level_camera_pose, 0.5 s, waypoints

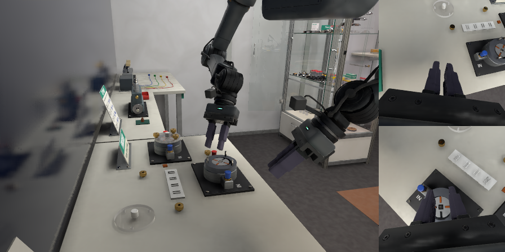R 72 330 781, -26 84 -49, -88 0 47, 29. L 190 293 555, -66 74 11, 16 0 99, 13. Base. Camera 1299, 0 33 95, 100 1 0
R518583445474584451412500547029 L547573389434574511516500599013 B500500500

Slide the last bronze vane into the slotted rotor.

R504583452492593465402500521029
